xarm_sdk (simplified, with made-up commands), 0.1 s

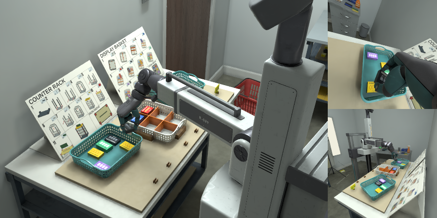R 621 21 141, -12 5 -99, 40 92 0, 15, tips 15 21 122, 15 71 123, 7 32 69, -8 28 64, -17 31 56. Base. Camera -341 934 1139, 53 -63 -56, -76 -65 1
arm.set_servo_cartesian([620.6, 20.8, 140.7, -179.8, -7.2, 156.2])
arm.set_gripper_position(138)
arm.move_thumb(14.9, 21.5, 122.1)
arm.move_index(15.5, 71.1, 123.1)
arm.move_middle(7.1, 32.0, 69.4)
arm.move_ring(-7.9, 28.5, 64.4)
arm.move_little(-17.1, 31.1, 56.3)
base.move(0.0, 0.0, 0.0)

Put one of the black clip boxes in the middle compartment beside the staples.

arm.set_servo_cartesian([630.9, -33.6, 140.6, -179.0, -15.0, 139.0])
arm.set_gripper_position(2)
arm.move_thumb(15.6, 37.9, 118.0)
arm.move_index(17.4, 54.9, 120.0)
arm.move_middle(7.0, 32.1, 70.1)
arm.move_ring(-8.0, 28.5, 63.0)
arm.move_little(-16.6, 31.2, 57.0)
